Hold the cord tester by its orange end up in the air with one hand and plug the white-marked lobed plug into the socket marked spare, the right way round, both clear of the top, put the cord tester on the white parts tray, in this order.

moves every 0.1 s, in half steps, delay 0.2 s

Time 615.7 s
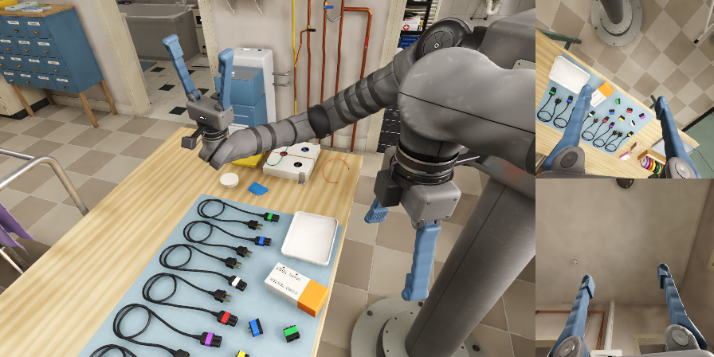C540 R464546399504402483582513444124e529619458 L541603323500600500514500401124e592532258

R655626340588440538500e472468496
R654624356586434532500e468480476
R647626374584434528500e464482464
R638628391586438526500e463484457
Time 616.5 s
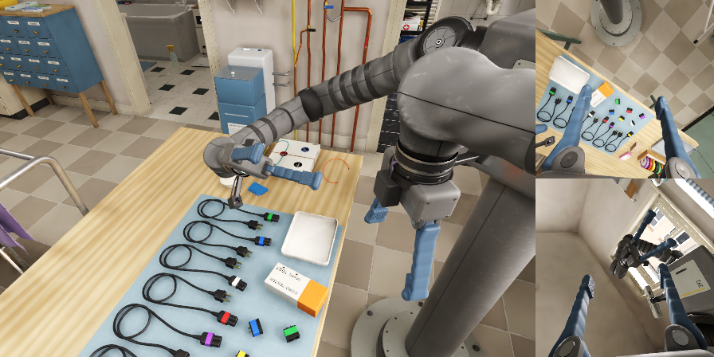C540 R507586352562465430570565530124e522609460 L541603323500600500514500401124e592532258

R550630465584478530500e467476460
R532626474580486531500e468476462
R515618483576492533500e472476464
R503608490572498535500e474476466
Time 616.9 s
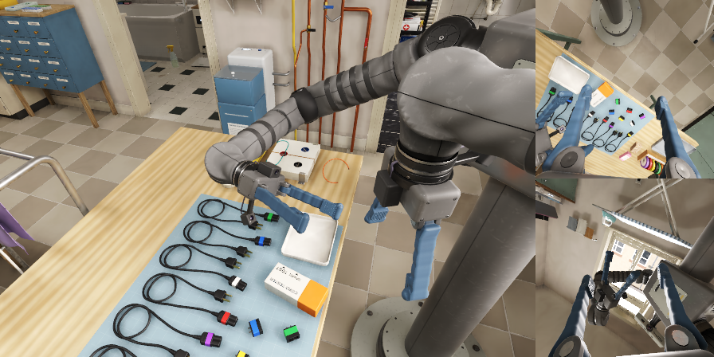C540 R519607344577507437552550569124e517606453 L541603323500600500514500401124e592532258

R490598495566502534500e476476468
R480588499560506534500e478476470
R472578502554510534500e480476473
R466568504548512533500e482478475
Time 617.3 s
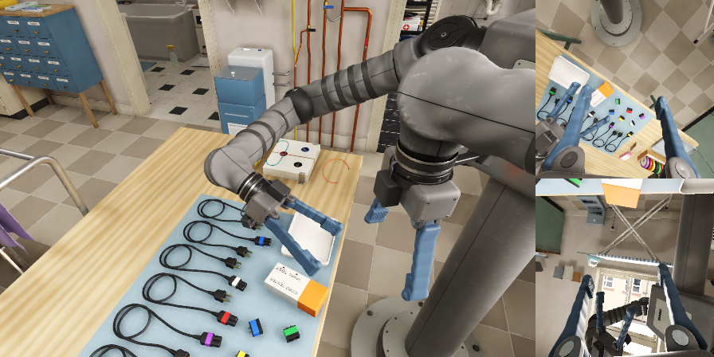C540 R521625341575543449543526586124e513603447 L541603323500600500514500401124e592532258

R464558504542514531500e484480477
R462548503538514529500e485482479
R462540503532514528500
R464532504526512526500
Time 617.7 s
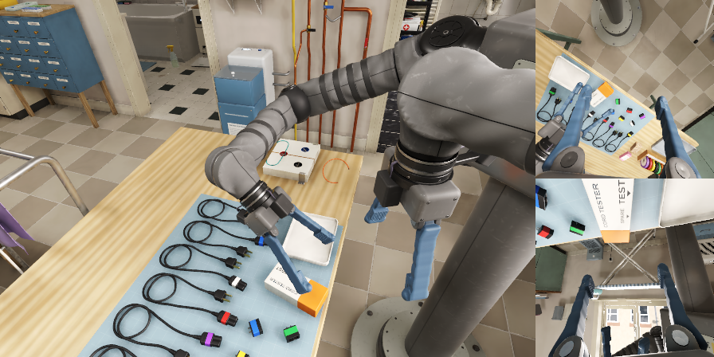C540 R516637342562568461545509589124e510600443 L541603323500600500514500401124e592532258

R468526504523510522500
R472520504517510517500
R478514503513508515500
R482510503509506511500
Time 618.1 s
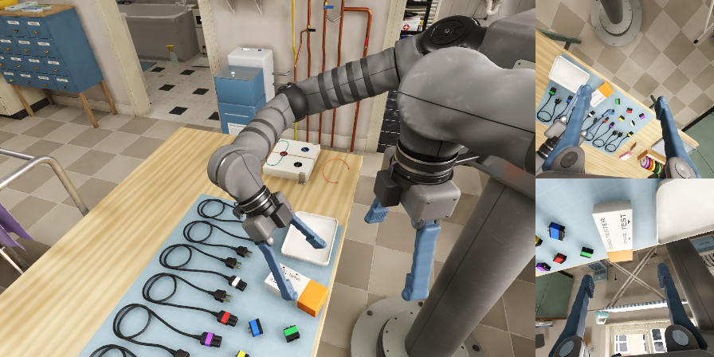C540 R510643342549581469551502586124e508597440 L541603323500600500514500401124e592532258

R490506501506504506500
R494504500504502504500
hold
R500500500
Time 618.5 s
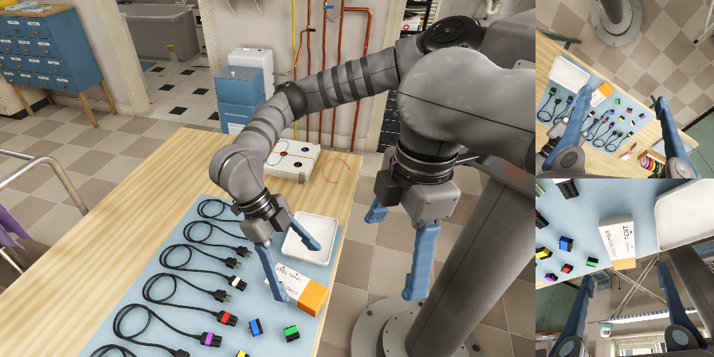C540 R507645343543586472554500584124e507595439 L541603323500600500514500401124e592532258

hold
hold
R502504498500500500460
R506512496500500500460
R513524491500500500460
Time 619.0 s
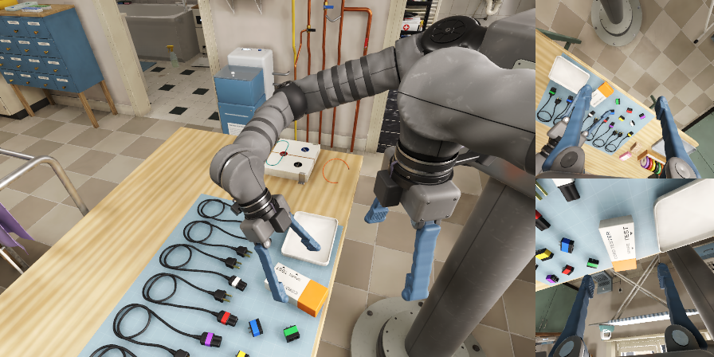C540 R507645343542587473554500584124e507595439 L541603323500600500514500401124e592532258

R517536489
R523544486500500500460
R525550486500500500478
R527552484
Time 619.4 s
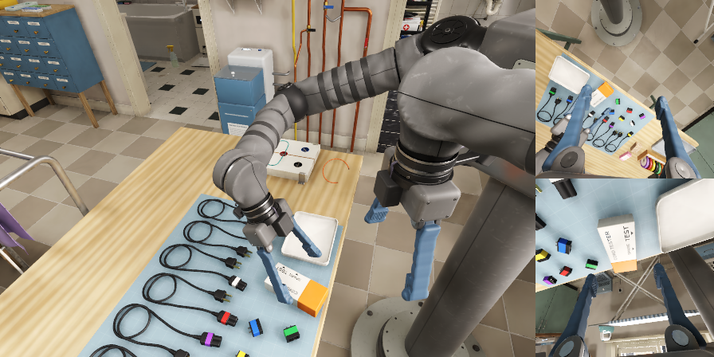C540 R509648342542587473554500584098e508597438 L541603323500600500514500401124e592532258

R527554484
R523550484
R521544485
R515532489
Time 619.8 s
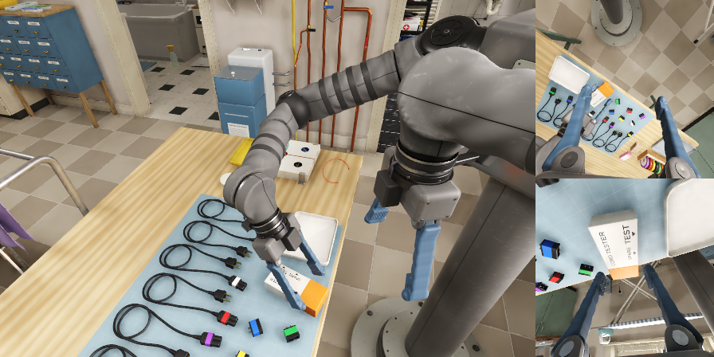C540 R513656339542587473554500584076e509601437 L541603323500600500514500401124e592532258

R511520493
hold
hold
hold
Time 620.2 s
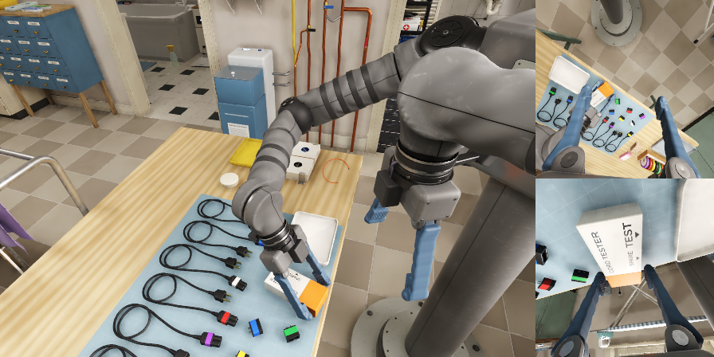C540 R515662337542587473554500584076e511605435 L541603323500600500514500401124e592532258

R500500500500502500469
hold
hold
hold
hold
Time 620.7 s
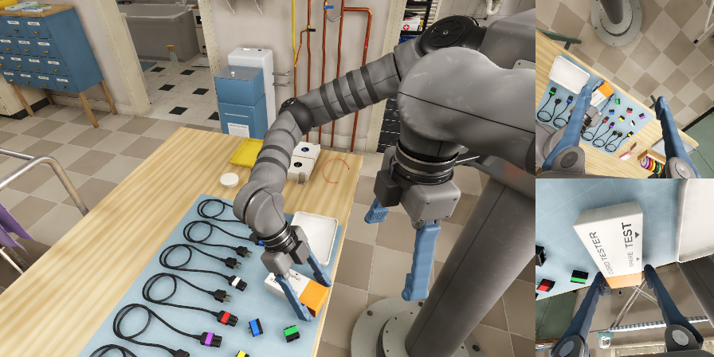C540 R516662337542587473555500584075e511605435 L541603323500600500514500401124e592532258

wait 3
R500492500 L496504500502494500489
R500482502 L492512499504488500478
R500460502500498500500 L484522497506478498500
R500440506498496502500 L478532497508468497468
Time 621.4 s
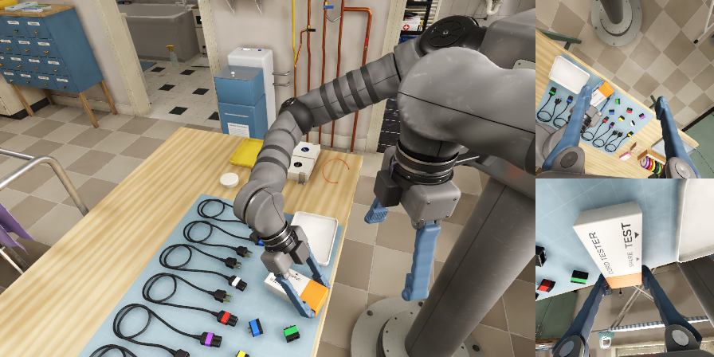C540 R516662337542587473555500584059e511605436 L541603323500600500515500401124e592532258

R501426514496488506500 L472540496510458497500
R504422528493482510500 L468544496514452497489
R507428543489472515500 L464546498514450499500
R508438553487466521500 L464546498514450499489
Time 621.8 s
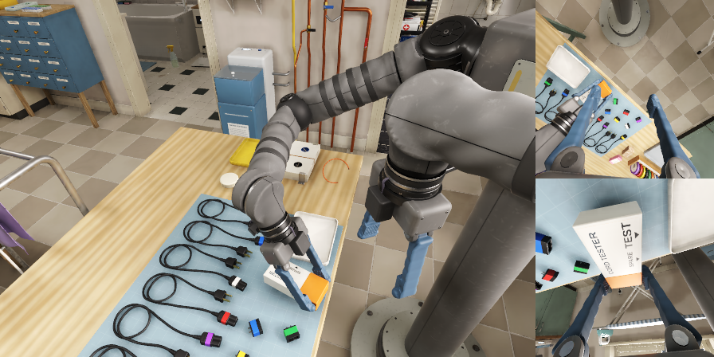C540 R516655338541587473553501585059e509602437 L538607323501600504530504405092e591537257

R508448559484460523500 L462546501514450497500
R508452561482458523500 L462544503514450497489
R508452559482456523500 L460544505514450497500
R508452557482456523500 L458544505514450499489
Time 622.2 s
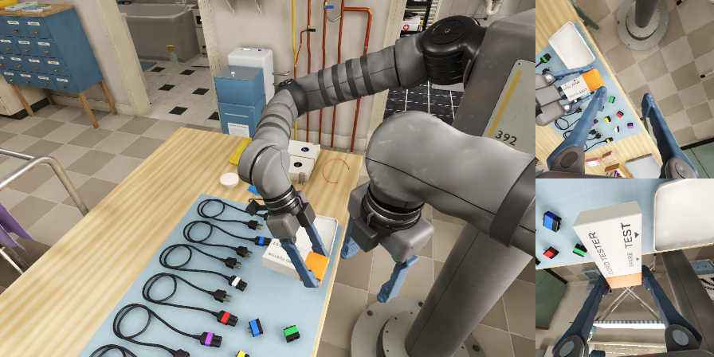C540 R517644345537589473538512592059e508595445 L532615323500599512554510417070e590545255

R507452553482456523500 L457542507514450499500
R507452551482456523500 L455542509514448499489
R505452548482456523500 L455540511514448499500
R507452545480454523500 L453542513514450497493
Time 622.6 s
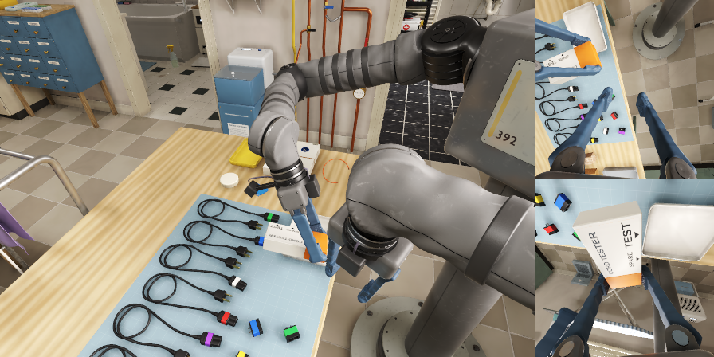C540 R518637354532591472512525596059e509588455 L525622323497598520575515436049e589554255

R505450540480454523500 L453540513514450497500
R504450536481454521500 L451540515514450499500
R504450534483456521500 L451538517514450499500
R504452532483456521500 L449538519514450499500
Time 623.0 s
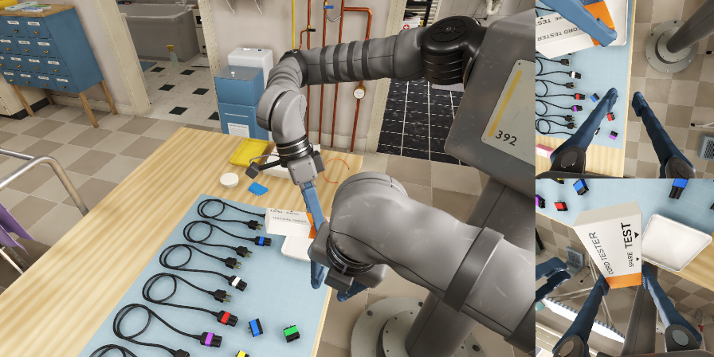C540 R519629362527591470485535592059e512582463 L518628325493596526590517461031e587562256

R504450528483454521500 L449538521514448499500
R502450526483454521500 L446536522514448499500e489554521
R503448522483454519500 L446534524514448499500
R501450518483454519500 L444536524514450499500
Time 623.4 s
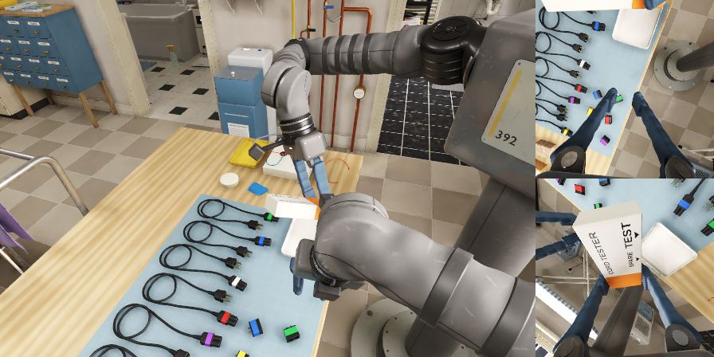C540 R519621367524591467459540582059e515577470 L510634328486594530598518488031e586569258

R499448514483454519500 L442534528514450499500
R499450512485454519500 L442534528514450499500
R499448508485454521500 L442532530514448499500
R500450506485454521500 L440532532514448499500
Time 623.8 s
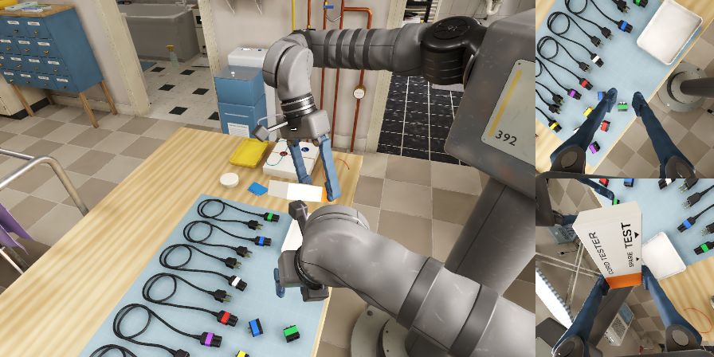C540 R520613370523591464435542564059e516573474 L501640332479592533597516517031e583577262

R498452502487456519500 L440530534514448499500
R498456502489462517500 L438532534514450499500
R498466500491470513500 L437530536514450499500
R500478500493480508500 L435530538512450499500
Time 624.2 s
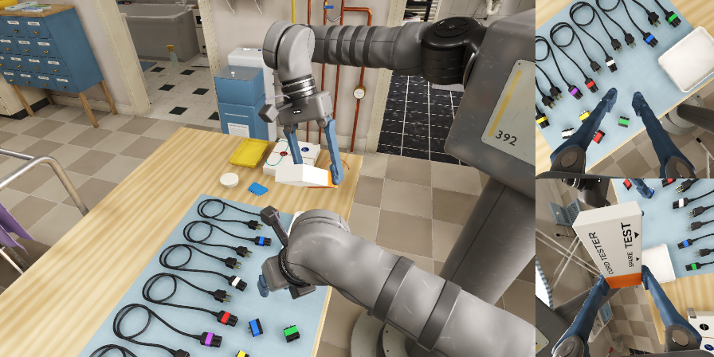C540 R520605371522590463417538542059e517570475 L492645337471590533588512545031e580583269

L435528540512448499500
R498494500498496502500 L435528542512450499500
L439526538512452499500
L445524536512458499500
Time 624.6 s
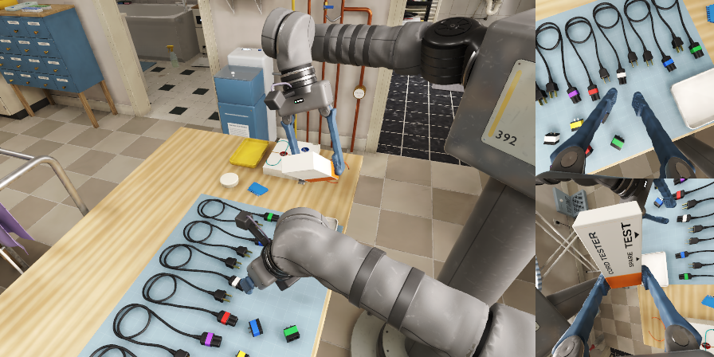C540 R519601371522590462410534529059e516569474 L482650343464588530573507568031e576588278

L458516527508468499500
L471510518506478500500
hold
hold
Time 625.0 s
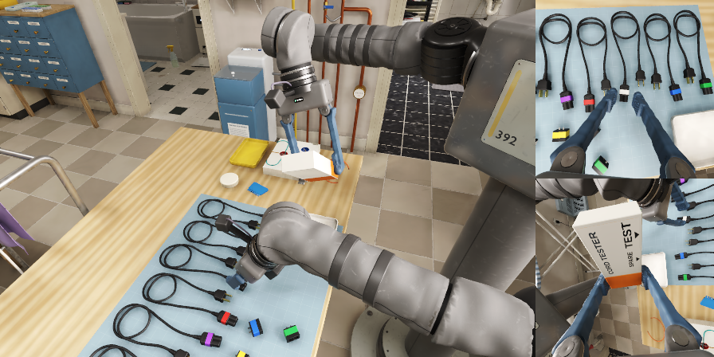C540 R519601371522590462410534528059e516569474 L473654348458587527555501584031e572591290

hold
hold
L496506502
L492514503
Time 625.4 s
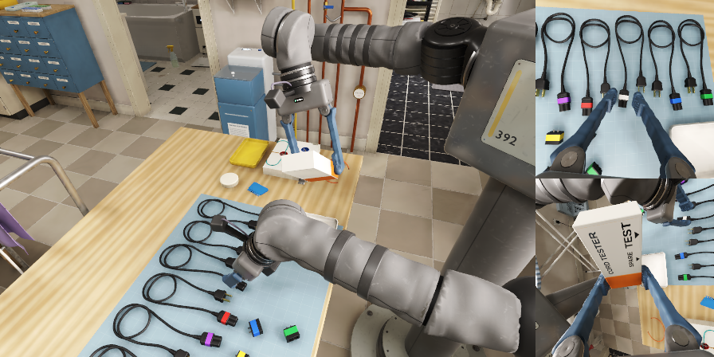C540 R519601371522590462410534528059e516569474 L471654350457586526550500586031e572592292

L487528509
L483538513500498500500
L481540511
L481538509
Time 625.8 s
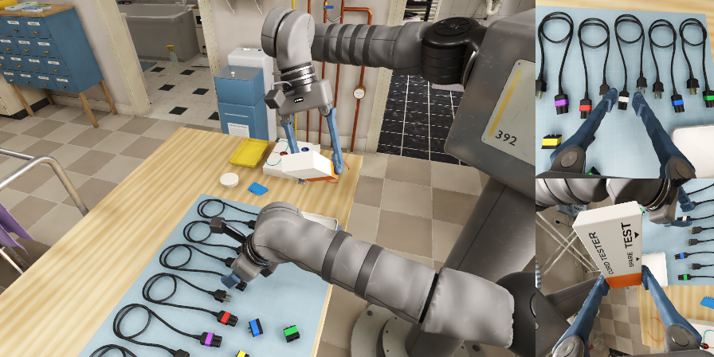C540 R519601371522590462410534528059e516569474 L470657350457586526551500586031e571592294

L487526507
hold
L496506502
hold
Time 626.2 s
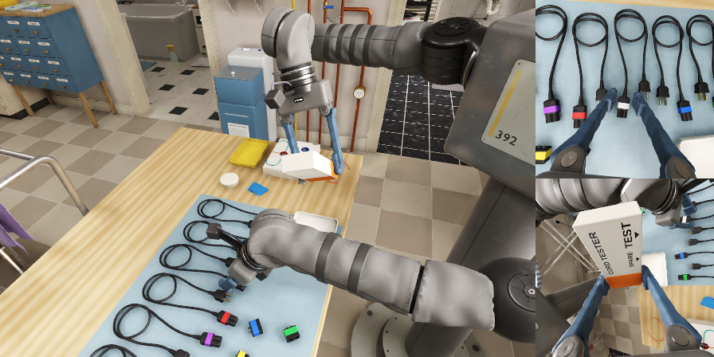C540 R519601371522590462410534528059e516569474 L467662352457587525550499587031e570594300

hold
L500500500500500500482
hold
hold
hold
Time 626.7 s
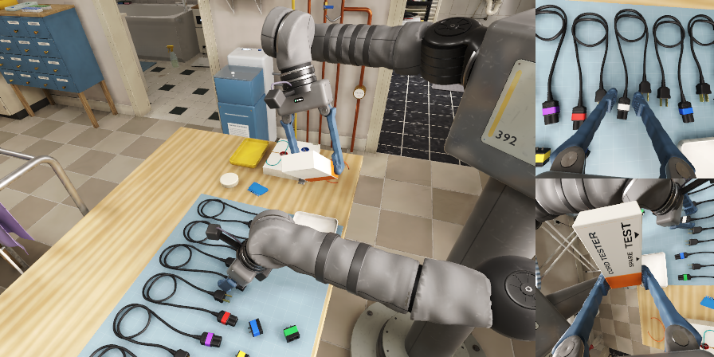C540 R519601371522590462410534528059e516569474 L467663352457587525550500587031e570595301

hold
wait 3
L500492500
L500482500
R502498498 L500458500
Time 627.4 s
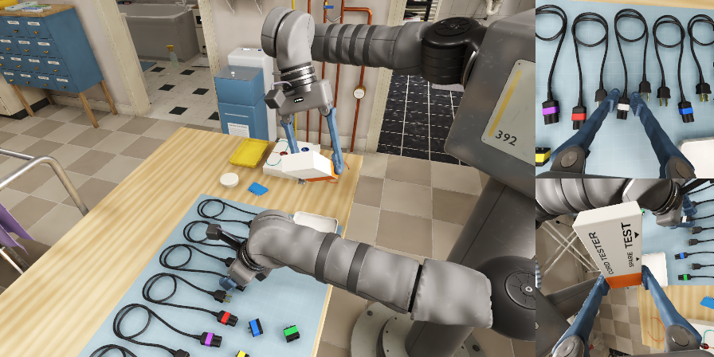C540 R519601371522590462410534528059e516569474 L467663352457587525550500587022e570595301

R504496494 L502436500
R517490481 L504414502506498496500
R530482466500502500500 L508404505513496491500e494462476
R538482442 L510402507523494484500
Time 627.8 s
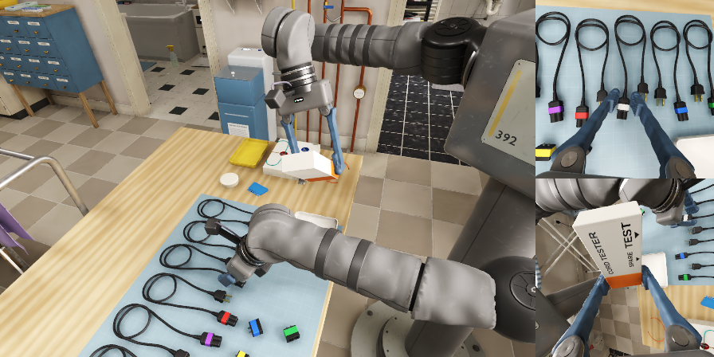C540 R519601371522590462410534528059e516569474 L467658352456586525550500587022e570592299

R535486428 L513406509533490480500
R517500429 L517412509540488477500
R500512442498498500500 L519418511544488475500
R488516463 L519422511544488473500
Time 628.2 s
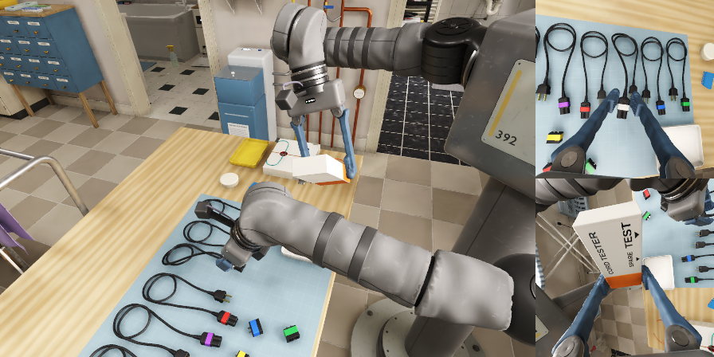C540 R524598364521590462410533529059e511570466 L468643353461586532546488588022e569586296

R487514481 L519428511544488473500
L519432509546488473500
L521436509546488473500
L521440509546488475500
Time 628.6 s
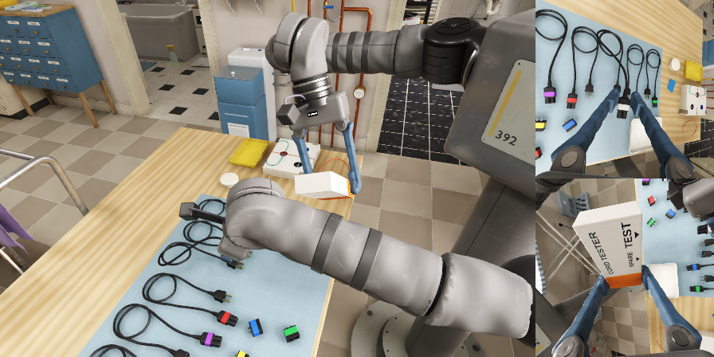C540 R524600356522590462410534528059e508572459 L471630354470582549536462585022e569583293

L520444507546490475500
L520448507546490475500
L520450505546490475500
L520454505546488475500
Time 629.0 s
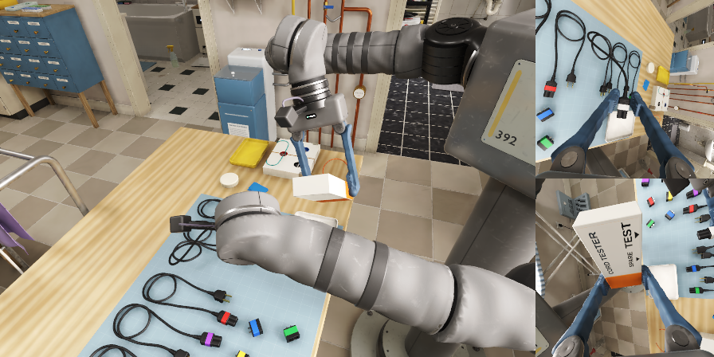C540 R523601356522590462410534528059e508572459 L474620356477571567524438574022e569584291

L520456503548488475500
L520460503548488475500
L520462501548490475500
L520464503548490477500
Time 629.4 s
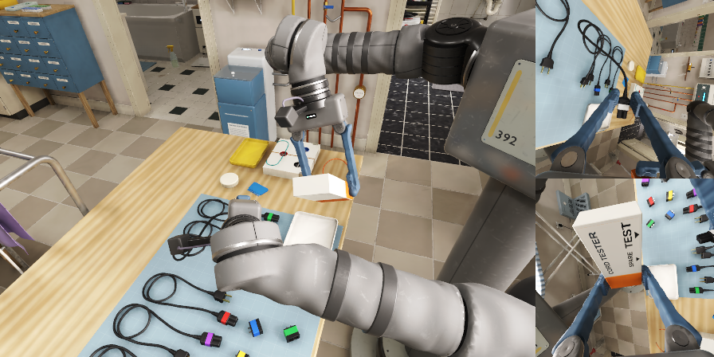C540 R523601356522590462410534528059e508572459 L477613357481555581510419557022e571587289

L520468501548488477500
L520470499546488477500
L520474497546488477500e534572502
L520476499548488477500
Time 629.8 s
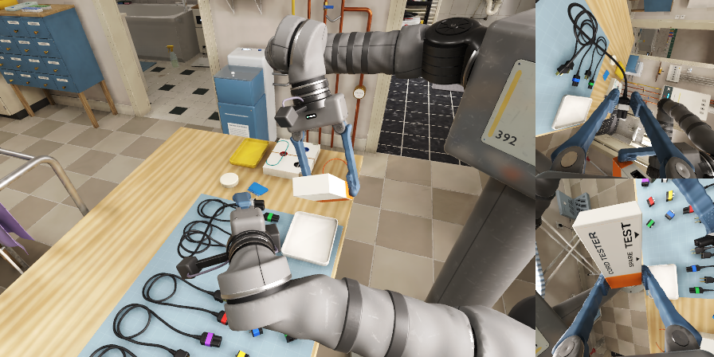C540 R523601356522590462410534528059e508572459 L481607357482535592495406535022e575595287

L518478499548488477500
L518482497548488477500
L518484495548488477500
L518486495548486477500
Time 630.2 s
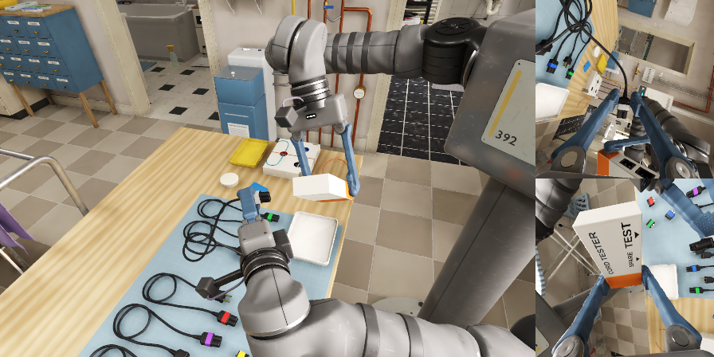C540 R523601356522590462410534528059e508572459 L484603357478514597481402510022e580606287

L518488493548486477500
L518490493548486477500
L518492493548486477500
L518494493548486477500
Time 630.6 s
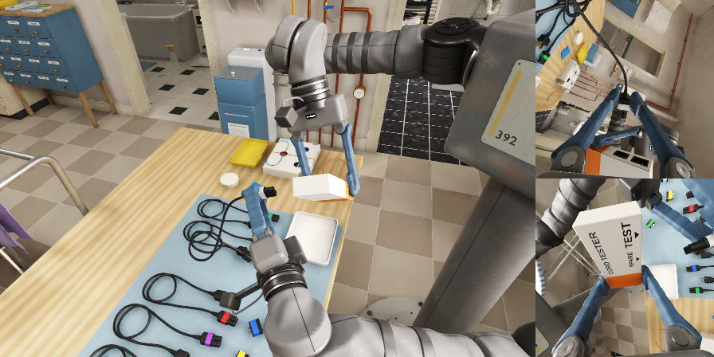C540 R523601356522590462410534528059e508572459 L486601356471492596469406483022e587619291

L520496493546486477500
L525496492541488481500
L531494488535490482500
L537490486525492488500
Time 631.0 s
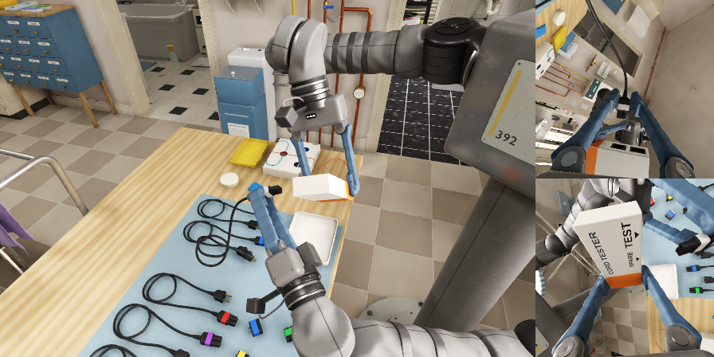C540 R523601356522590462410534528059e508572459 L489600355462473588460418458022e597630297

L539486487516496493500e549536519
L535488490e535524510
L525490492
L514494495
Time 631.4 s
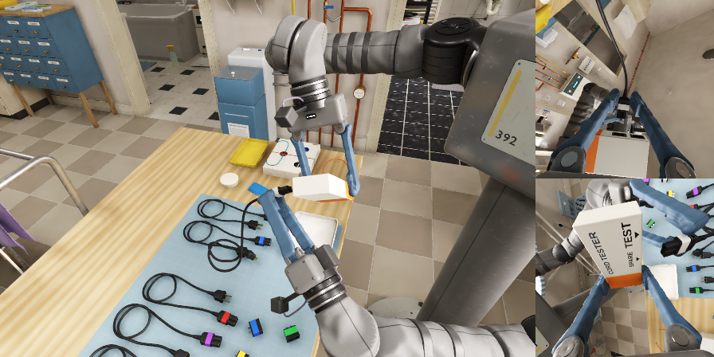C540 R523601356522590462410534528059e508572459 L495598353455463581456430444022e606638302

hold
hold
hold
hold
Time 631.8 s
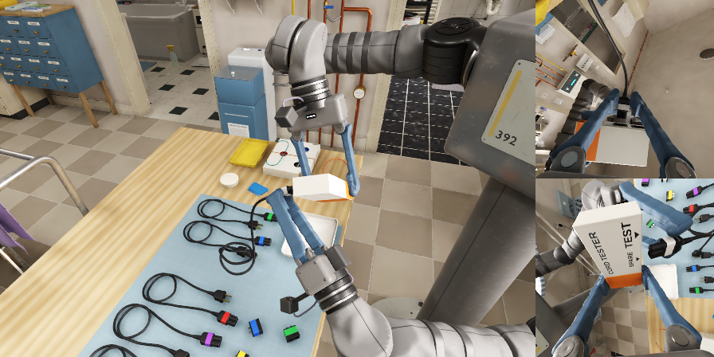C540 R523601356522590462410534528059e508572459 L498597352455462581456431443022e609640303

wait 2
L502500500502502502500
L502500500502504502500
L504500500506508506500
L506498500507512509500
L506498500509514511500
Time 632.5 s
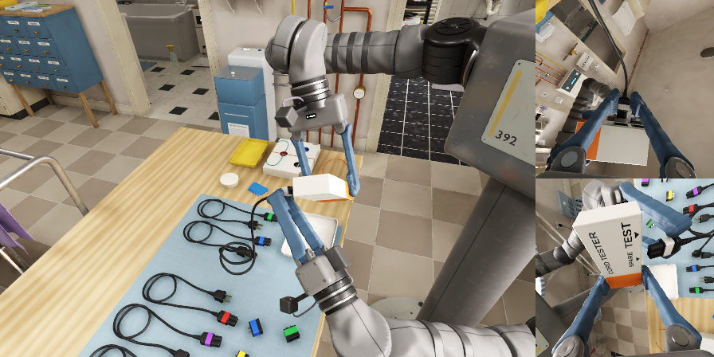C540 R523601356522590462410534528059e508572459 L498597352456461581456431443022e608640303

L506498498511514511500
L504498498509510511500
hold
L502500498504504504500
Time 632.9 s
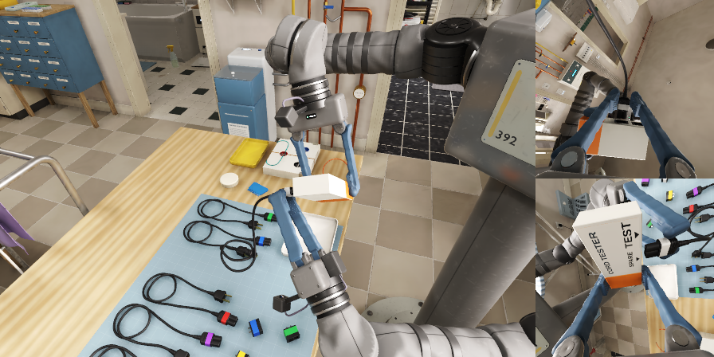C540 R523601356522590462410534528059e508572459 L499597352464454582456431442022e605638303

hold
hold
hold
hold
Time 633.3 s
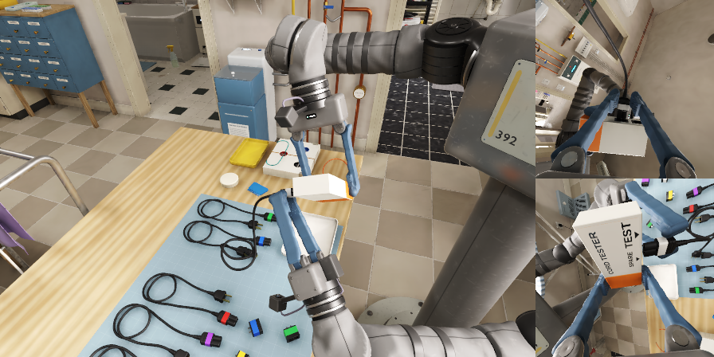C540 R523601356522590462410534528059e508572459 L499597352467452581456432442022e604637303

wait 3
L500498500
L504498500
L506496500500502502500
L512496499
L516494495
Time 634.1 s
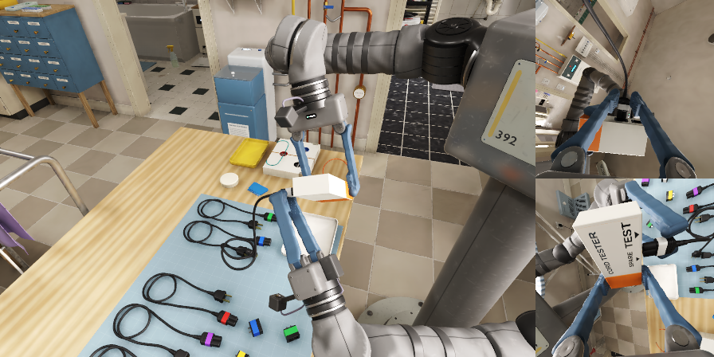C540 R523601356522590462410534528059e508572459 L500597352467452581456432442022e603637303

L520492493
L525490492
L529488492502500502500
L533486492502500504500
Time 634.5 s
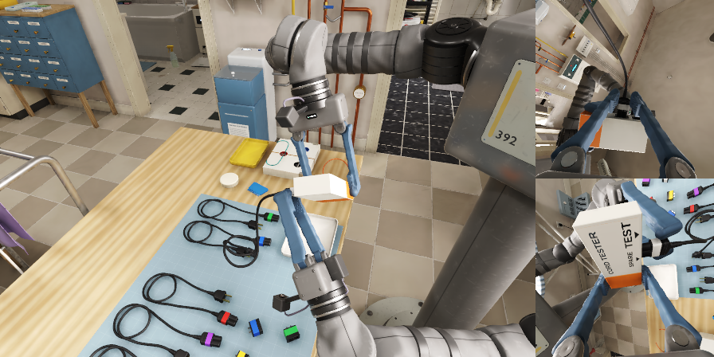C540 R524601356522590462410534527059e508572459 L502596351468452582456431442022e605638303

L531486492
L531486492502500506500
L527488492
L522490493
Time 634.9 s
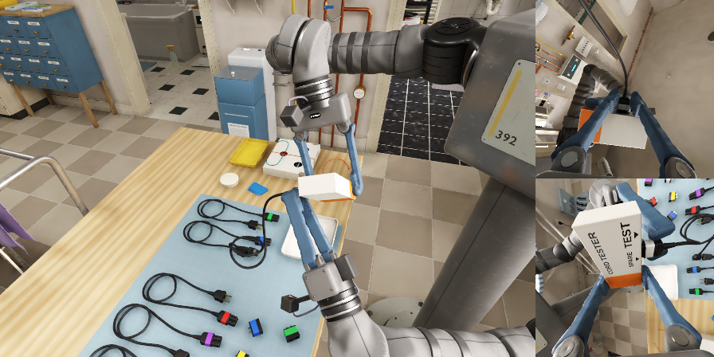C540 R525600356522590462409533525059e508572459 L505595350467452581457431441022e608640302

L518492497502502504500
L516492497
hold
hold
